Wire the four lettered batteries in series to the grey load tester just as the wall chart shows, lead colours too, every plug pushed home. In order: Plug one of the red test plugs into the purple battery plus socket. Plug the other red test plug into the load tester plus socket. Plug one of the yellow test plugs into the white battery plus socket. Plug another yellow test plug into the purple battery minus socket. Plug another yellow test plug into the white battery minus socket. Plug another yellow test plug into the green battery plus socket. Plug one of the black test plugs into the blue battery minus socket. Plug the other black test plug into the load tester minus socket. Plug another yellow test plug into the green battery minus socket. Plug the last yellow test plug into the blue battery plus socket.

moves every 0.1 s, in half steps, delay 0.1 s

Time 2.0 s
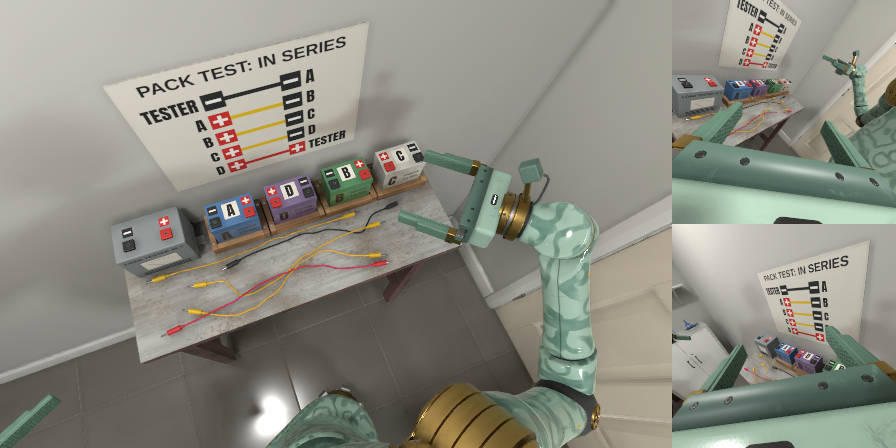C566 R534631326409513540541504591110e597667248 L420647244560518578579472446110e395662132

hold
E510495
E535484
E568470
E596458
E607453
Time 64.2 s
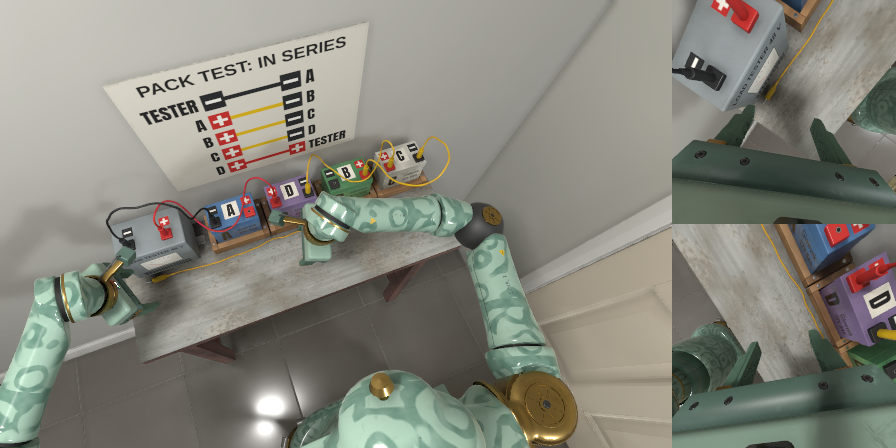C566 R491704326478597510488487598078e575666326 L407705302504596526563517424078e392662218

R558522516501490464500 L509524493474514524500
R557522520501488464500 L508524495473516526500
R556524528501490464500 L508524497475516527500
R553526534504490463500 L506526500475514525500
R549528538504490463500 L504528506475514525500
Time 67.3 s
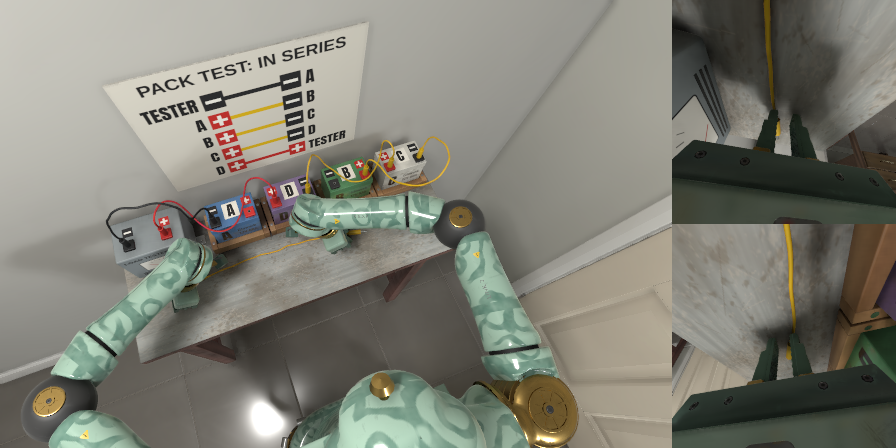C566 R514729342539591515464500593018e563662324 L414729302460590485535501406018e404661247

R513462510 L485464494
R522460521 L470462499
R522466526 L467466502
R517474522 L473476503
R510486513 L485488501
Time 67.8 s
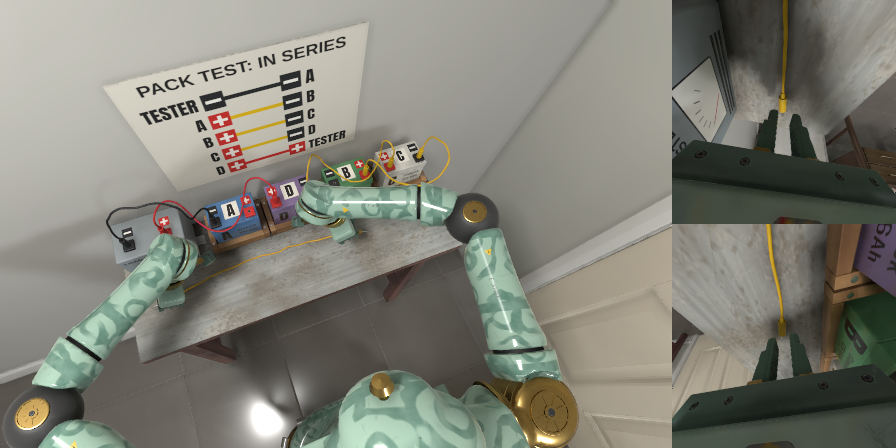C566 R519720346539591515464500593018e567655324 L408721302460591485535500406018e402656244

hold
hold
R501498498 L500498500
R501500498 L500498500500498500500
R501506496500506500500 L501506498500494500500
R502514494500514500500 L501516498500488500500
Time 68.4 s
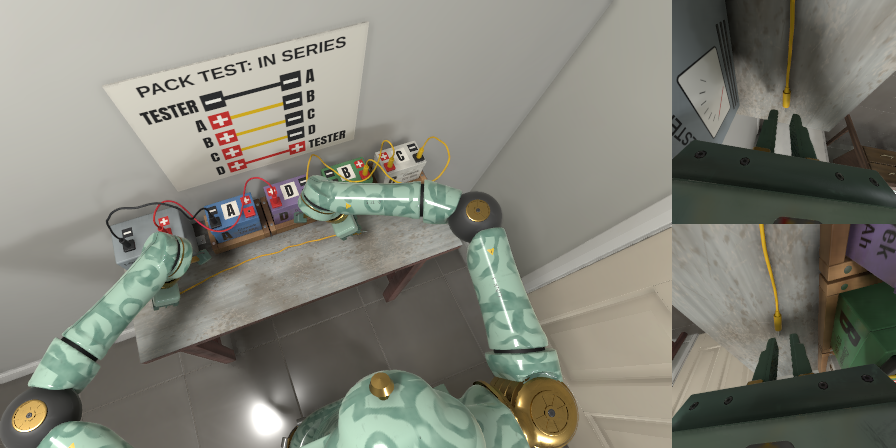C566 R519720347540591515465500594018e567655324 L408720302460591484536500407018e403656244

R502524494500522500500 L501526498500480500500
R503530493500526500500 L503530499500476500500
R503530493500522500500 L503530499500482500500
R503526497500514500500 L501526498500490500500
R501522498 L501520498
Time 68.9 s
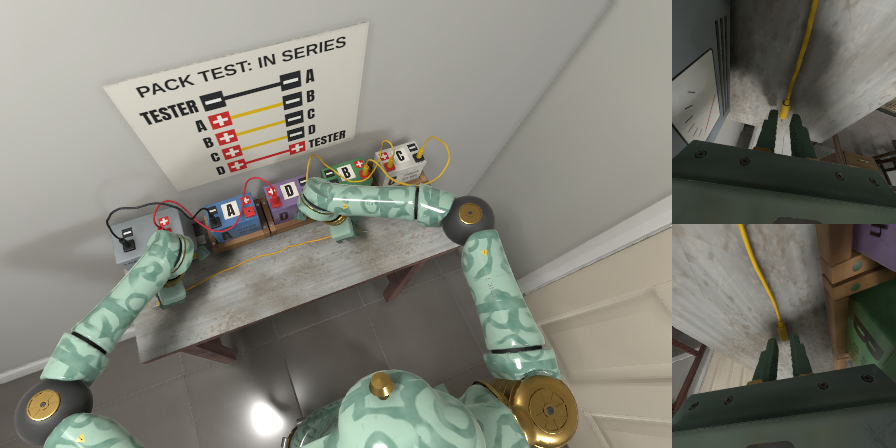C566 R520727346542591507483500598018e566661324 L408727302464591478551500414018e404661247

R501518498 L501514498
R501510498 L500508500
R501504498
L501502498
R500500500
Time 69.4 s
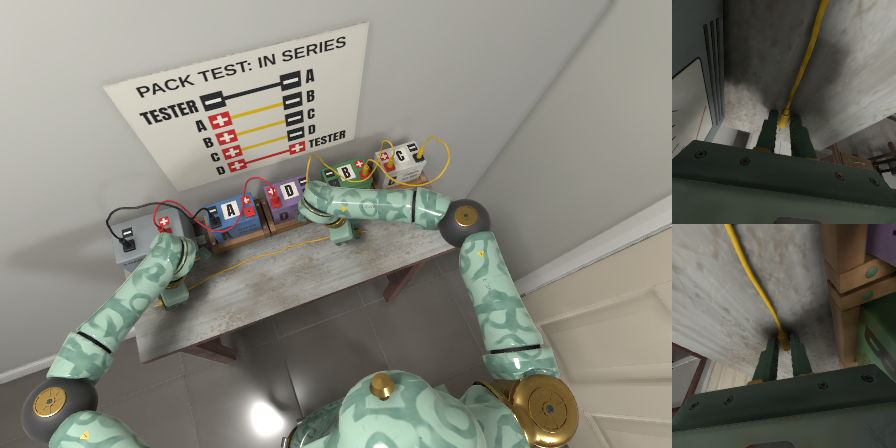C566 R520730345542591507484500599018e566663324 L408730302464591478551500414018e404662247

hold
R500500500500500500482 L501502498500500500482
hold
hold
hold
hold
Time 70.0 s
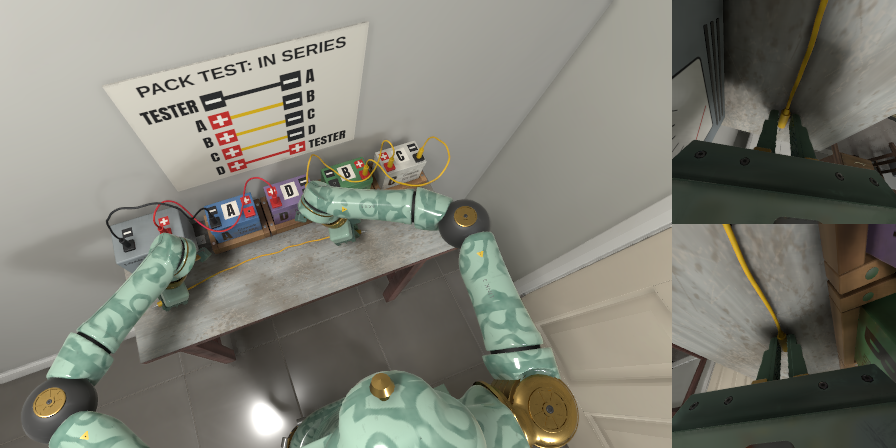C566 R520730346542591507484500599011e565663324 L408730302464591478551500414011e404662247

hold
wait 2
R501490498502502505500 L503492499503498497500
R499478497502504511500 L504480500507496492500
R497458497503506520500 L512460502516494487500
R495444496504508529500 L519446505521492480500
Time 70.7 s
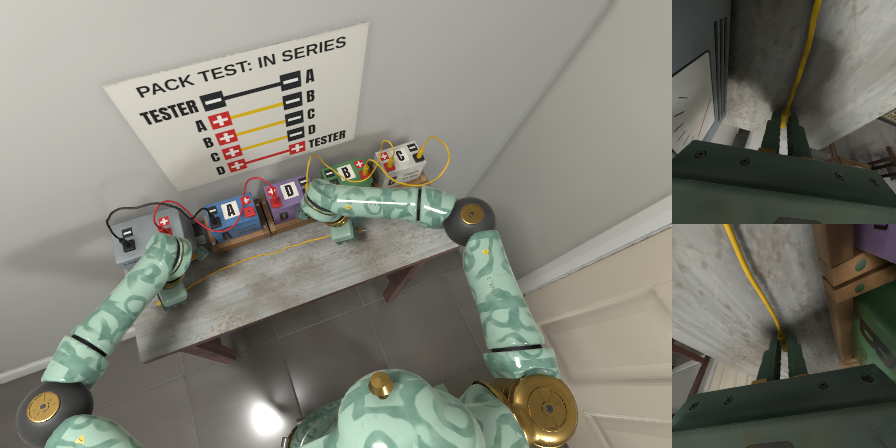C566 R519726345535593507486498599011e570661325 L409726302469593483554502416011e402661244

R495434496504510534500e569492505 L529436509525490475500
R493430495503510536500 L535434514527490474500
R493434497503510537500 L540436518527490474500
R492438499504510538500 L544440519527490474500e488510476
R493446502504512538500 L549446523527490474500
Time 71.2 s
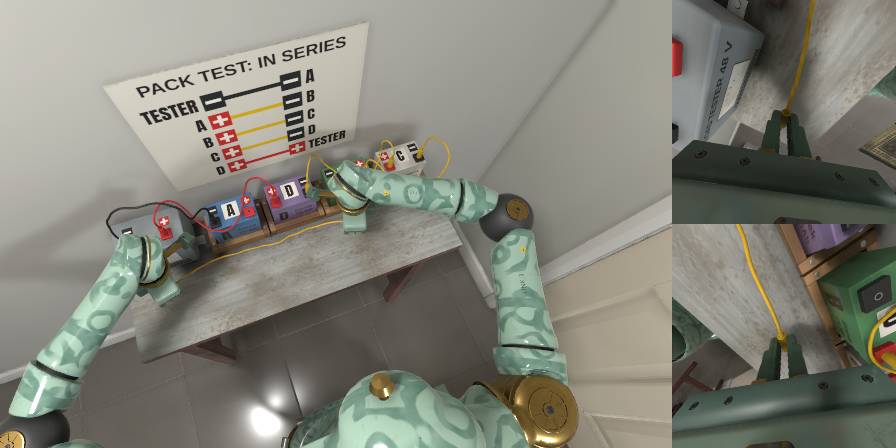C566 R517709345503600509497491600011e587660326 L418710306492600504562509422011e398660236

R493450502505512536500 L553452525527490474500
R492456503505510536500 L554456527527490474500
R490460503504510538500 L551460528530488473500
R490464505504510538500 L552466531530488473500
R492468505504510538500 L552470531527490474500
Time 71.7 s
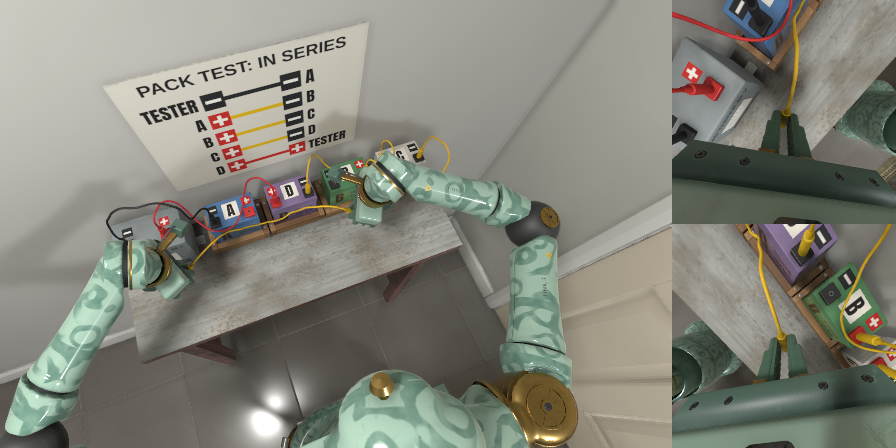C566 R515697346471595514510488599011e600665324 L432699313513595530572511431011e396665232

R493472508504510538500 L554472532527490474500
R492476510504510538500 L553476534529490475500
R490478509504510538500 L551478535530490473500
R490482509505510536500 L550482537530490473500
R491484512505510536500 L550484537529490475500
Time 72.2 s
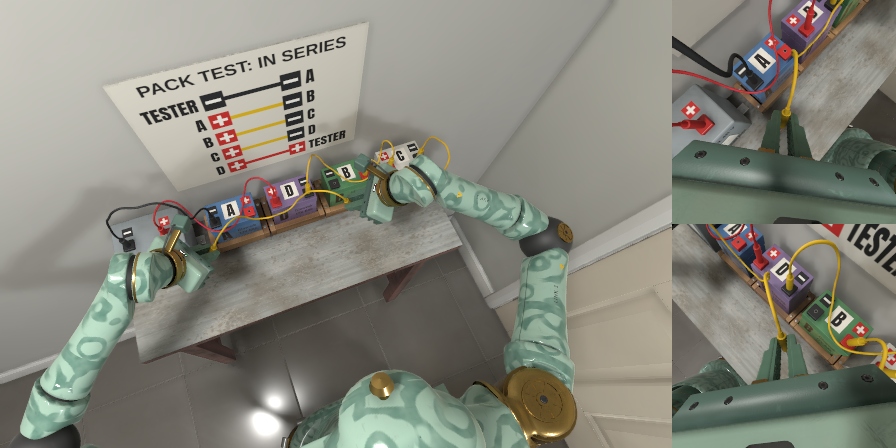C566 R513691348442579522523490597011e610675320 L446693323530579554580509441011e397673232

R490488513504510538500 L550488537529490475500
R492490514506510539500 L548490538527490474500
R490494513506510539500 L547492540527490474500
R492496514505510536500e517554472 L545496539529490475500
R492498514504510534500 L542498536526490476500
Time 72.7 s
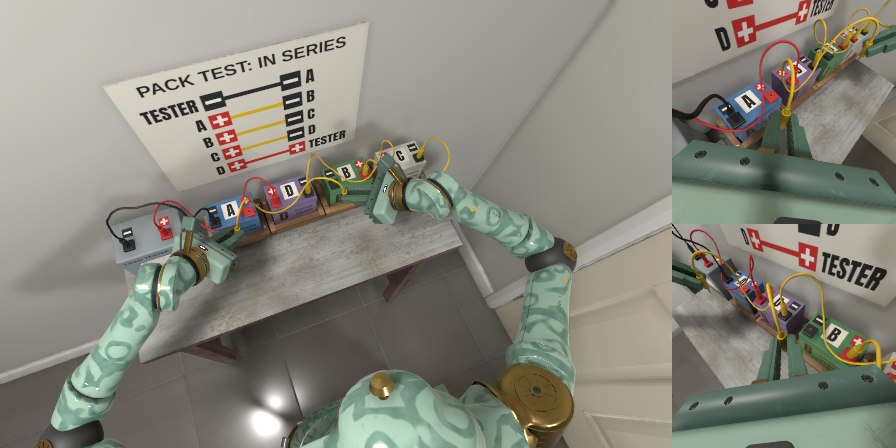C566 R510689352422554530534496594011e617687313 L459691333541554573586503450011e400686234

R494498510503508525500 L531498525520492482500
R496498505502504516500 L520496514513496490500
R499498502503502510500 L510496506507498494500
R500498500
hold
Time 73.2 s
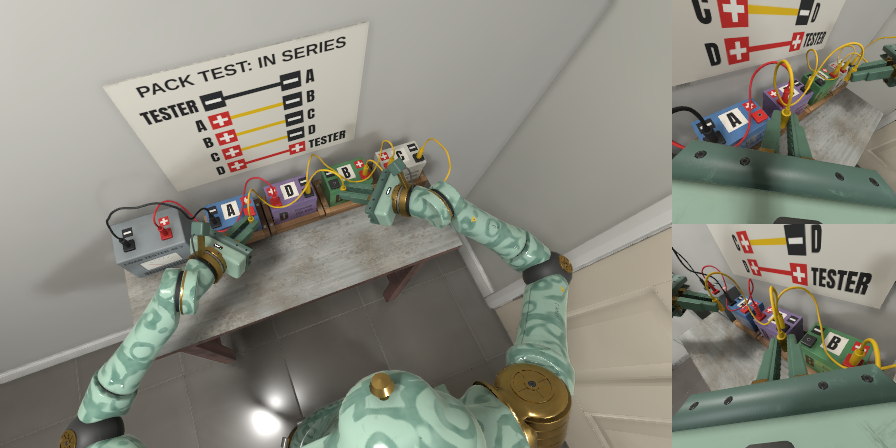C566 R509689354416542535538500592011e618694310 L464690337542542580589499453011e403692235

hold
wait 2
R495502513 L495502513
R489506528 L489504528502500501500
R484512545 L483506543
R482516553501500503500 L481506548
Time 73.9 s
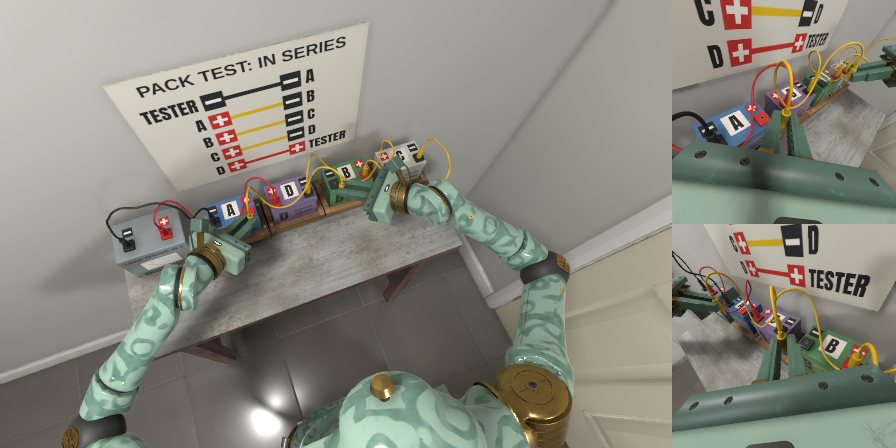C566 R508690358416542534538500593011e615694312 L462691341543542580588500453011e404692238

R485514544 L484508541
R491512529 L489510528
R497512514 L493510512
R499514504 L497512503
R500516500 L500516500
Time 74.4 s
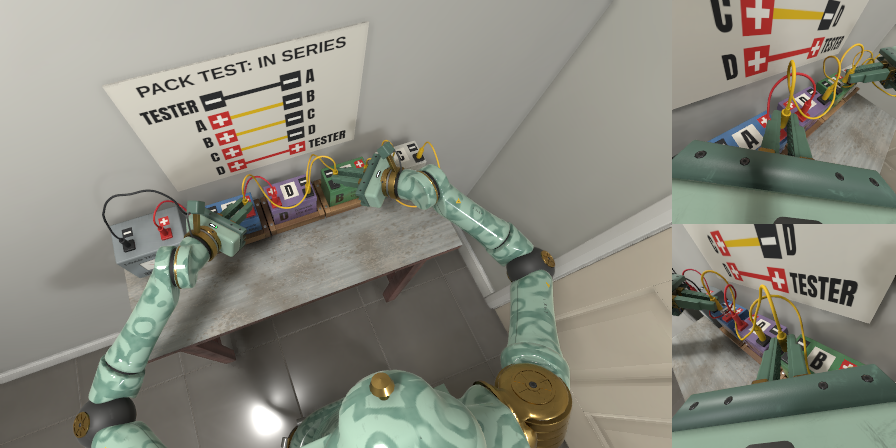C566 R505693366415541534538500593011e611696313 L459693349542542580588500453011e407693241

R500514500 L501516498
R500512500 L501514498
R501510498 L501508498
L500508500500500500500
hold
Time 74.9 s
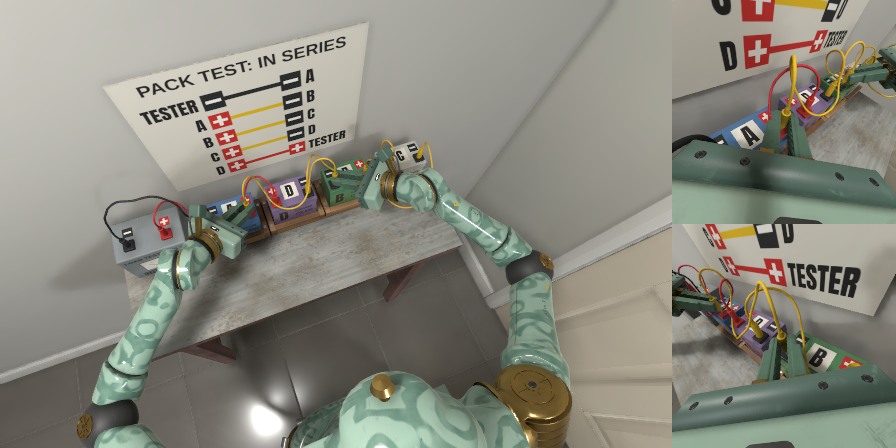C566 R505696366415540535538499593011e611697312 L459696349542541581589500453011e407695240

hold
hold
R500514500497500497500 L500510500
R498520499498500495500 L500516500496500500500
R497526501 L499522502495500502500
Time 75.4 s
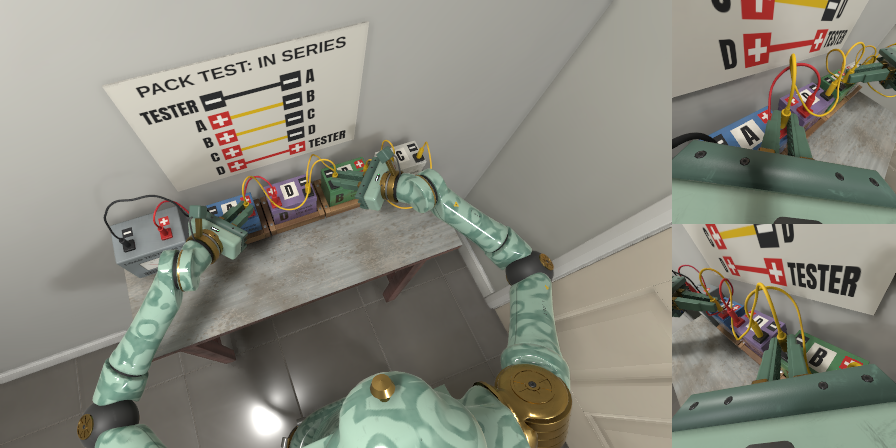C566 R505696366415540535538500593011e611697312 L459697349542541581588500453011e407695240

R497528501496500494500 L499524502495500502500
R497532501 L501530503493500502500
R497536501495500492500 L501534503
R497536501 L501528503493500502500
hold
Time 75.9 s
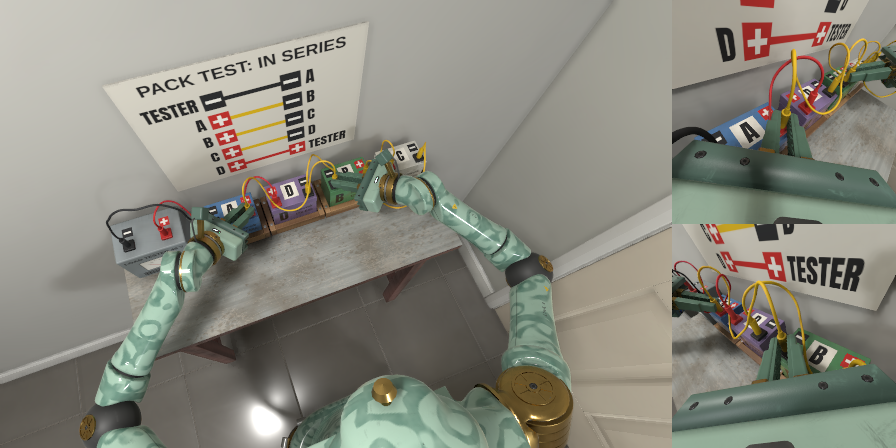C566 R505698366416540536538498592011e611698312 L459699349542541581589501454011e408696240

hold
hold
R497538503 L501522503
R497542503491498490500 L499518502493500502500
R497546503 L499514502496500500500
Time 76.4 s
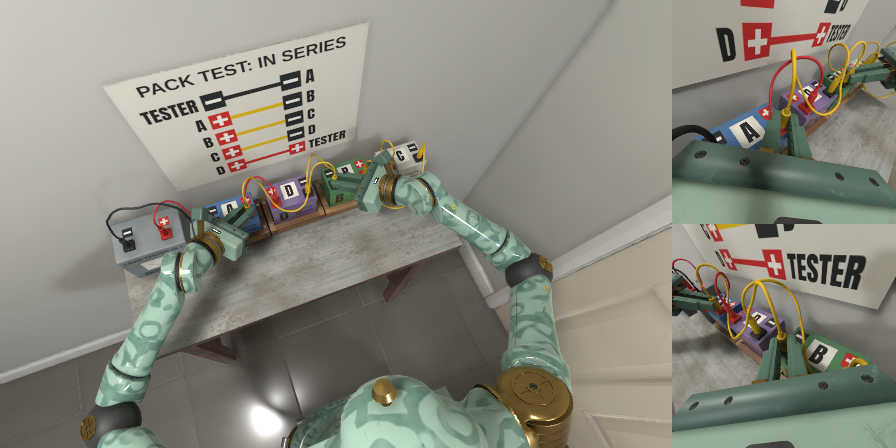C566 R504699366416540536538498592011e611698312 L459699349542541581589501454011e408696240

R497548503492500488500 L500510500
R497550503 L500508500
hold
hold
hold
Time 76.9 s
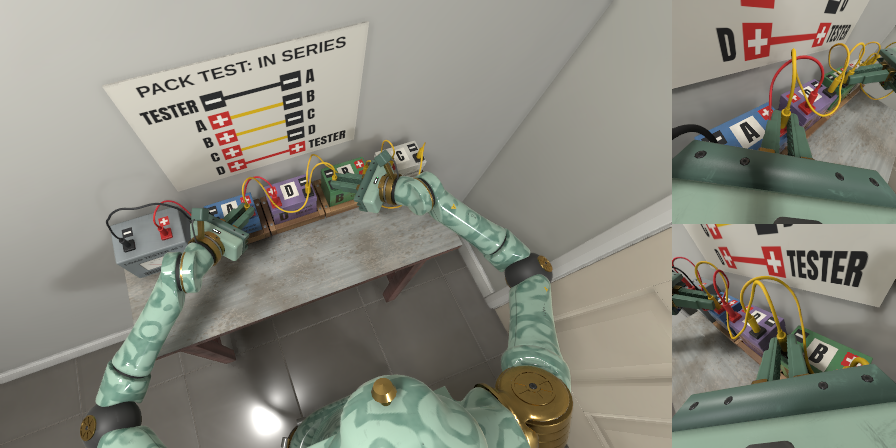C566 R504699366416541535538498593011e611698312 L459699349542541581589501454011e408696240

R497534501493500491500 L500506500
R499522502494500493500 L500502500496502499500
R500510500494500498500 L500500500498500499500
R501498498497500501500 L500496500
R501496498
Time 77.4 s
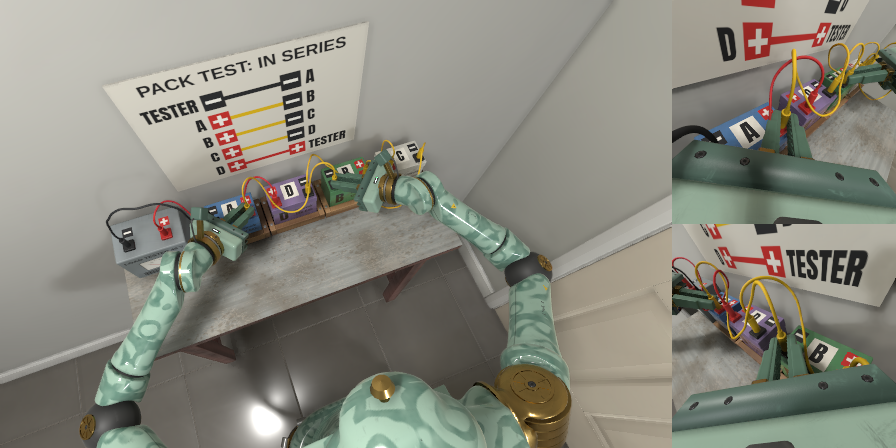C566 R504699366416541535538500593011e611698312 L459699349542541581589500454011e407696240

hold
hold
R501496498500500500517 L499496497500500500517
hold
hold
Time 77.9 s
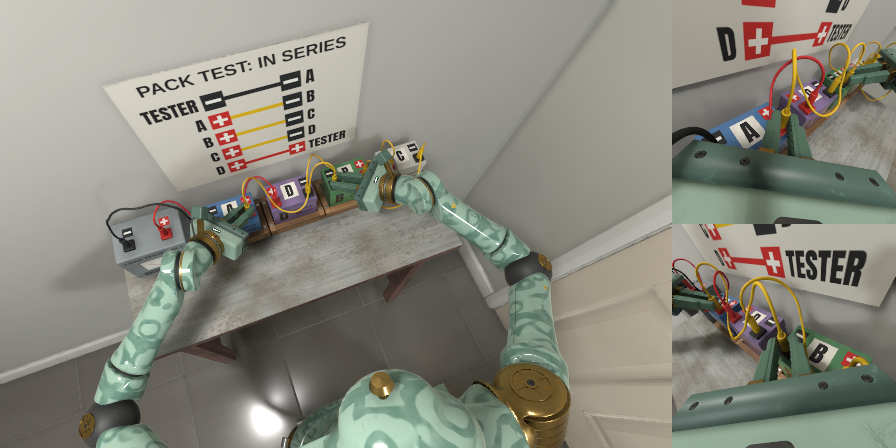C566 R505698366416541535538499593028e611698312 L459698349542541581589500454028e407695240

hold
R505500498 L500502496
R514496492 L494498487
R528490483 L488492470
R544486470 L486486447
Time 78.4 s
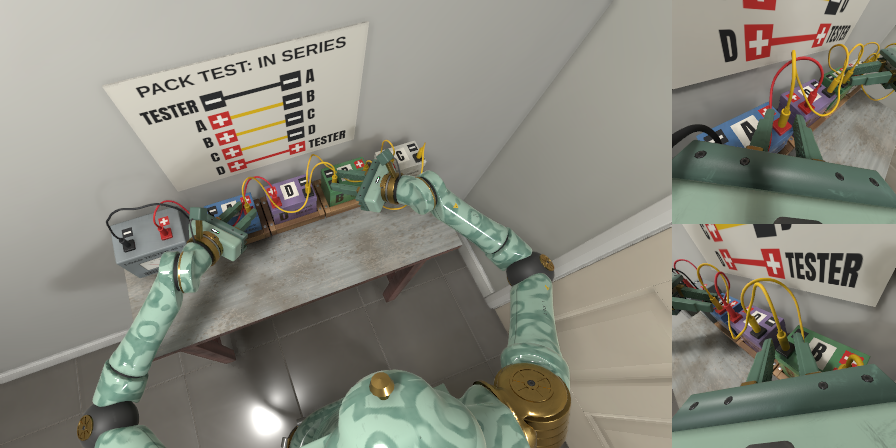C566 R507698365416541535538500593028e614697311 L458698347542542581589500454028e406695237

R559482452 L488480425
R568478436 L493478407
R570478424500500500540 L497478396502502501540
R572478419500500500540 L497480392500502500540
R572480419500498500540 L499480392500500500540
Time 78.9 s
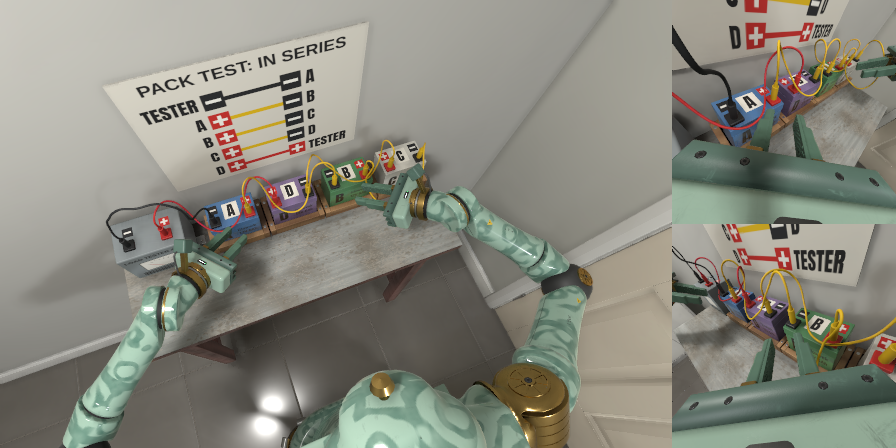C566 R523693351416541535539499592055e635690299 L455693325542541581589500454055e397691217

R571480422500498500540 L502480396500500500540
R558482434500498500530 L502482413500502500530
R540486451 L501488436
R522492472 L501494464
L501498486
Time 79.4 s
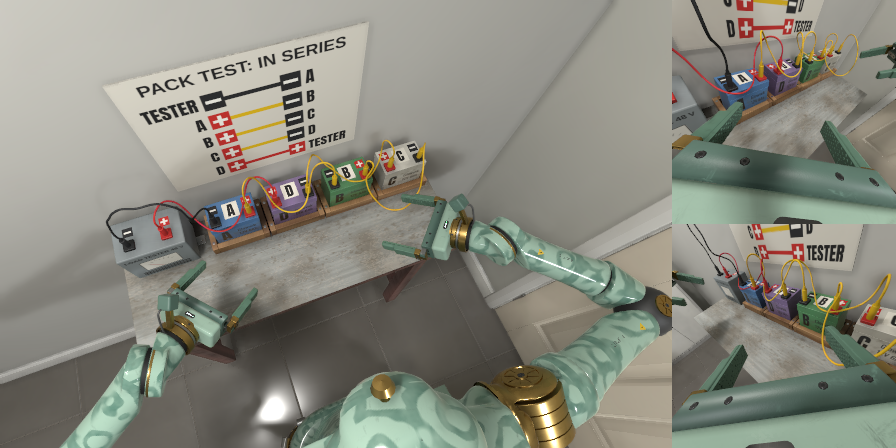C566 R538689335416541535538499592110e651669284 L455689303542541581589500454110e393682199

hold
R500500500
hold
hold
hold
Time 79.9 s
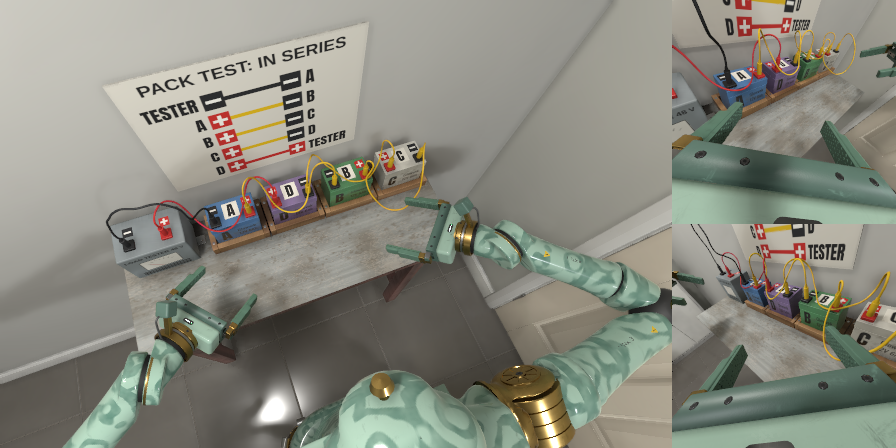C566 R538689334416541535538500593110e651669284 L455689302542541581589500453110e393682198

hold
hold
hold
hold
hold
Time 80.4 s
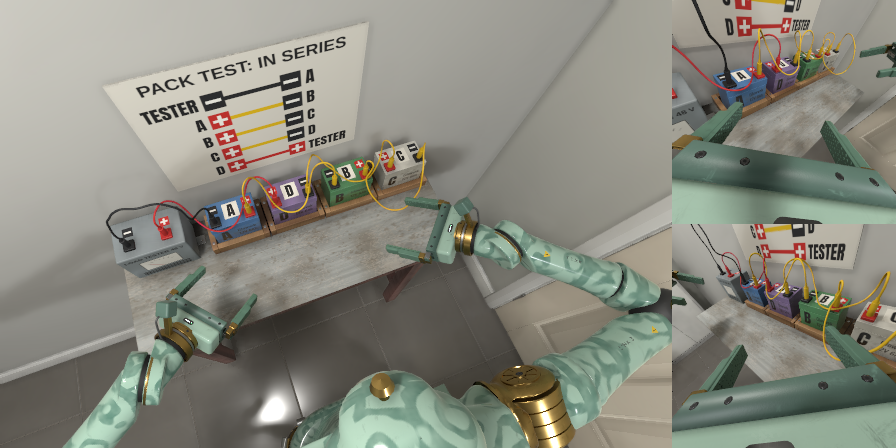C566 R538689334416541535538500593110e651669284 L455689302542541581589500453110e393682198

done
